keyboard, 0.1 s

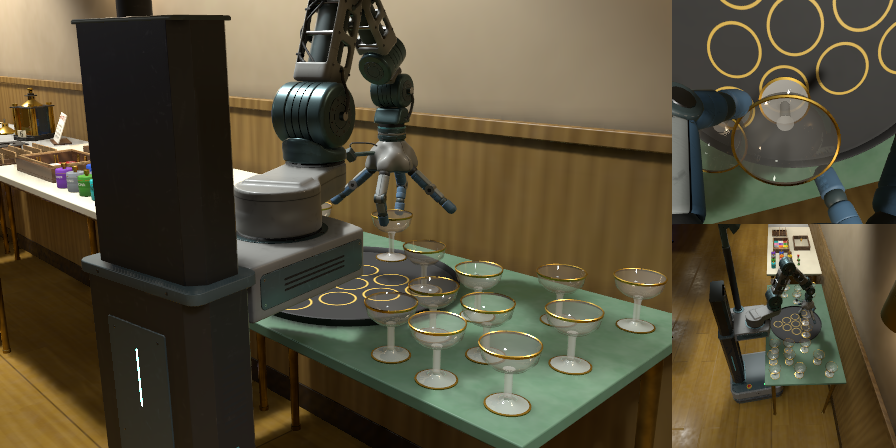R 113 372 1476, 0 100 -1, 39 1 92, 82, tips 0 -48 157, 130 0 132, 0 53 158, -130 0 132. Base. Camera 1227, 0 26 97, 100 2 0

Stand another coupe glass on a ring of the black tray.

> f11 x15
